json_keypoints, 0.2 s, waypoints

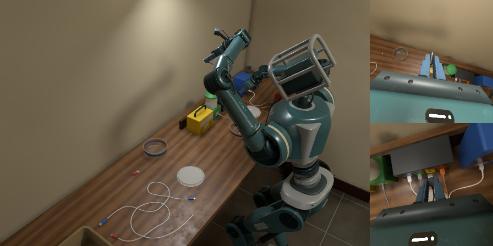R 534 -380 116, 58 5 -81, 8 -100 0, 15. L 497 27 473, 75 13 -65, 18 -98 0, 9. Base. Camera -349 1122 1087, 55 -60 -58, -74 -67 0
{"right": {"points": [464.2, -385.6, 213.2, 532.7, -362.7, 115.8, 535.5, -397.6, 115.8]}, "left": {"points": [407.2, 11.2, 550.3, 499.9, 12.5, 472.8, 494.8, 41.2, 472.6]}, "base": [0.0, 0.0, 0.000]}

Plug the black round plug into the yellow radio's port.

{"right": {"points": [472.4, -386.1, 149.0, 541.7, -369.9, 51.8, 543.4, -391.2, 51.8]}, "left": {"points": [407.2, 11.4, 544.4, 499.1, 16.8, 466.8, 495.6, 36.9, 466.7]}}
